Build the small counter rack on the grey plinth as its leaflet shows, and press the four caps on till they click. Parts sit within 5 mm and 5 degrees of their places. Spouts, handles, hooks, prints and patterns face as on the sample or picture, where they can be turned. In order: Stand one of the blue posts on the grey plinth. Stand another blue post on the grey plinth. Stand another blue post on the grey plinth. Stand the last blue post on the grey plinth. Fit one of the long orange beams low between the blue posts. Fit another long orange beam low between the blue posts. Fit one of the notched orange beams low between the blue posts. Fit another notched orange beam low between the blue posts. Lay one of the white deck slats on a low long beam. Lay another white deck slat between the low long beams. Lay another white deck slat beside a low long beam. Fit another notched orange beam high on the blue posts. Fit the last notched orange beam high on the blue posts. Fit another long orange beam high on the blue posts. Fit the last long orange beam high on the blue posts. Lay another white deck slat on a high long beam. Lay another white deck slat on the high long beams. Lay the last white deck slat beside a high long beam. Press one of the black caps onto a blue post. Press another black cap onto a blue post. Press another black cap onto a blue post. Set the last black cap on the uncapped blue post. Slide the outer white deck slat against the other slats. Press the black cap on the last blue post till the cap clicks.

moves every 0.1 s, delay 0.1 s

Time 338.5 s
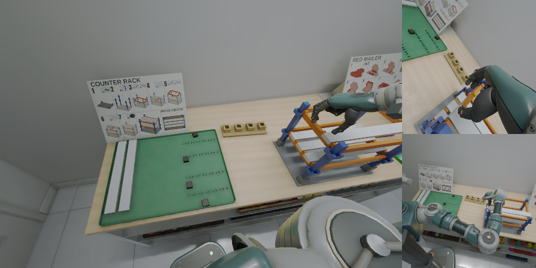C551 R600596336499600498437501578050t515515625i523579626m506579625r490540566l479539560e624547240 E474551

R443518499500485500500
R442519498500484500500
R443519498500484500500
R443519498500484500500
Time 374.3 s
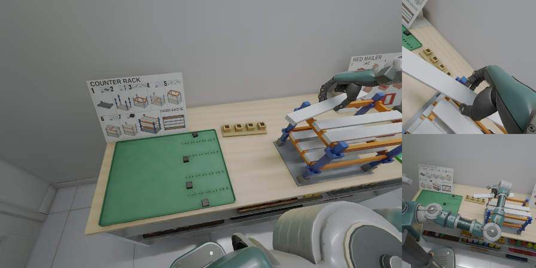C551 R616587355500600498462502592035t514521624i524570625m506571625r490543556l478542551e625557256 E474551

R558499507500511499500
R556499507500511499500
R548501506500510499500
R537504507500508499500
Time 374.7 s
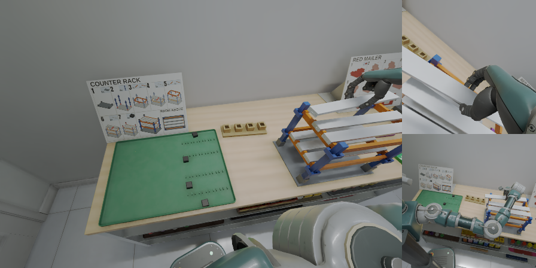C551 R642588358500600497479503598035t514521624i524570625m506571625r490543556l478542551e624557261 E474551

R520512510501505499500
R507520513
R499520512
R497516509
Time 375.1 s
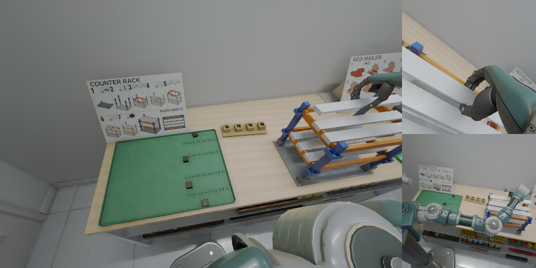C551 R648594363501600498483502598035t514521624i524570625m506571625r490543556l478542551e623556265 E474551

R497508504
hold
R498499499500500500500
hold
R498500499
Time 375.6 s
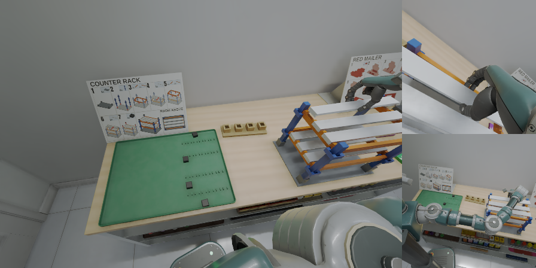C551 R648597364501600498483502598035t514521624i524570625m506571625r490543556l478542551e623556267 E474551

R497504499501501499500
R495507499502501498500t502515497i500493499
R495509499
R497508499501500499500
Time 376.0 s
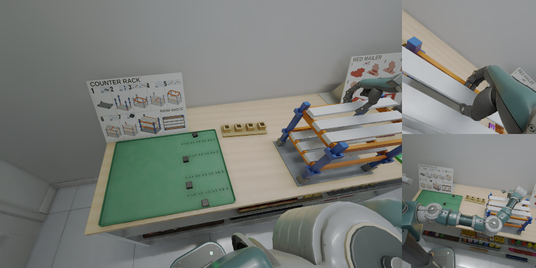C551 R647599364502600500484501599035t514521624i524570625m506571625r490543556l478542551e623557265 E474551

R500506499
R502503500
R501503500500500501500
R500503499
